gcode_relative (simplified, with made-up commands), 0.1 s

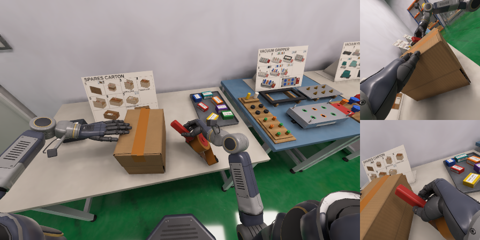R 478 -43 933, 11 82 -56, 99 -14 -1, 16, tips 17 33 124, 20 64 125, 4 62 125, -13 60 122, -28 59 109. L 461 287 905, 12 -38 -92, -18 90 -39, 30, tips 55 -104 74, 27 -144 97, 4 -154 102, -17 -144 98, -40 -123 85. Base. Head -3 47. Camera 111 -4 1409, 68 -4 -73, -5 -100 0

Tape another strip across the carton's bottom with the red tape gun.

T1 G91 G1 X-3.7 Y-10.4 Z9.1 A3.8 B-0.2 C1.0 S0.4
T2 G91 G1 X0.0 Y0.0 Z0.0 A0.0 B0.0 C0.0 S15.3
T2 M100 (middle) -0.7 1.1 -0.4
